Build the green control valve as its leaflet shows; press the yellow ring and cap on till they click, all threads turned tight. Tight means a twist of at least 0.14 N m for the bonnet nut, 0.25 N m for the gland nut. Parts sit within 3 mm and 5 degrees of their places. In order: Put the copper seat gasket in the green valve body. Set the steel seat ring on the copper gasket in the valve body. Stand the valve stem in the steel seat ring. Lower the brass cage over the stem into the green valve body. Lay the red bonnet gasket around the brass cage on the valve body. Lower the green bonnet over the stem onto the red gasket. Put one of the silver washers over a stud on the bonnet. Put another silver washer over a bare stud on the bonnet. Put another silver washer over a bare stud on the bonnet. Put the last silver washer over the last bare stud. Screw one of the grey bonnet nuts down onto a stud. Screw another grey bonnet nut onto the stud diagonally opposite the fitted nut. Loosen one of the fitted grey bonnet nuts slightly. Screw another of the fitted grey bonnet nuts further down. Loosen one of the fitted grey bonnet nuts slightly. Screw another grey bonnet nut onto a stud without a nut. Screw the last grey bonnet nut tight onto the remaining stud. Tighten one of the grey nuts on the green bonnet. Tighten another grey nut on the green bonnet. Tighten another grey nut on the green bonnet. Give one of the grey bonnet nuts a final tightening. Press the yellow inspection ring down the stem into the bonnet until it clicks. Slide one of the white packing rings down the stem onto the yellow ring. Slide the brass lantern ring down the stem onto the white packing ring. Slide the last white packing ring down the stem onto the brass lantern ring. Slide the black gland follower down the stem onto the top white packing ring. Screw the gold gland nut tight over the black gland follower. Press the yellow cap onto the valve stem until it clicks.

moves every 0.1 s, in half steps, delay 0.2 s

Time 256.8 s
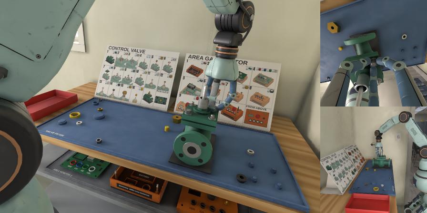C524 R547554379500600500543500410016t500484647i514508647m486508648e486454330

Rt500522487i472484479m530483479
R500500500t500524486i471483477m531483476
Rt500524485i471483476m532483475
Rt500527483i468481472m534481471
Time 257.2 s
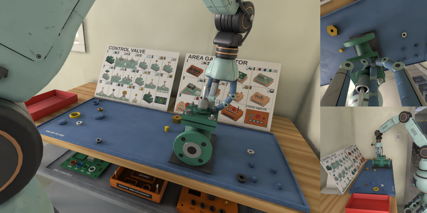C524 R547554379500600500539500408011t500486646i511507646m487506646e486454330

Rt500529480i466479468m537480466
Rt500530479i464478466m538479464
hold
hold
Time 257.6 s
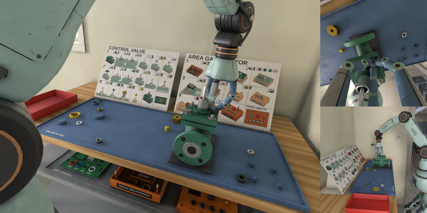C524 R547554379500600500539500408010t500487646i511507646m488506646e486454330

hold
hold
hold
R500496500
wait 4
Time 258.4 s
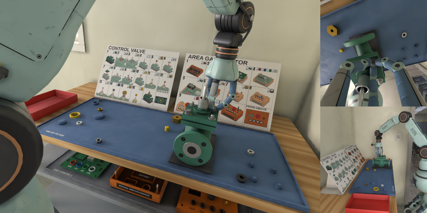C524 R547554379500600500540500408010t500487645i511507646m488506646e486454330

R500496500500484500500
R500496500500470500500
R500496500500478500500
Ri466477466m540481464
R499496498
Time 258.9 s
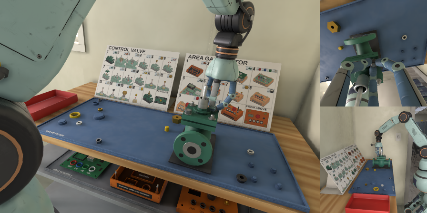C524 R547554379500600500549500413010t500487646i510507646m487506646e486454330

hold
hold
hold
hold
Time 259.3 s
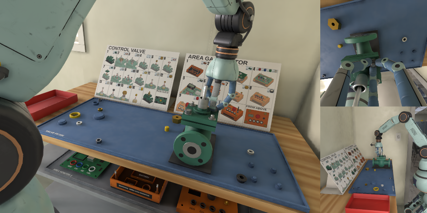C524 R547554379500600500552500415010t500487646i510507646m487506646e487454330

hold
hold
hold
R500496500500490500500
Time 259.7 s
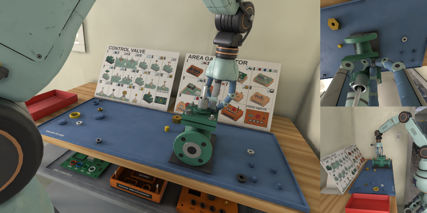C524 R547554379500600500552500415010t500487646i510507646m488506646e486454330

R500496500500482500500
hold
Rt499530478i467476466m540482463
hold
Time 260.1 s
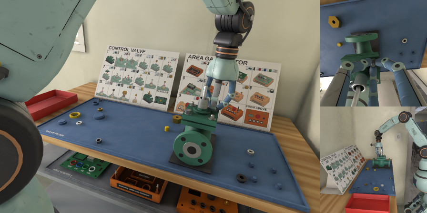C524 R547554379500600500557500418010t500487646i510507646m487506646e487454330

hold
R499496498502478499500
R499496498502460499500
R500496500500470500500
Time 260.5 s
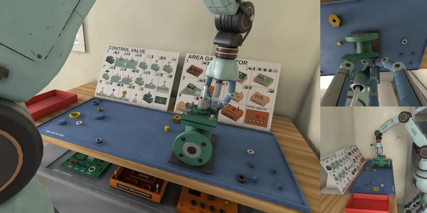C524 R547554379500600500558500419010t500487645i511507646m488506646e487454330

hold
hold
hold
hold
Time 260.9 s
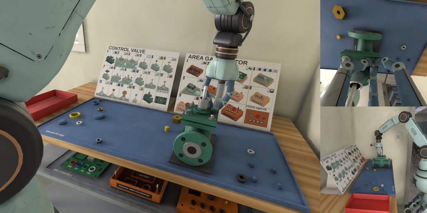C524 R547554379500600500573500431010t500487645i510507646m488506646e486454330

R499496498500498500500
Rt499530479i467476466
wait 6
Rt499529480i467477467m538481465
Rt499515492i483487488m522491487
Rt500499500i500500501m500500501
Rt500498500i502501500m498501500
R500498500t500496499i503502499m497502499
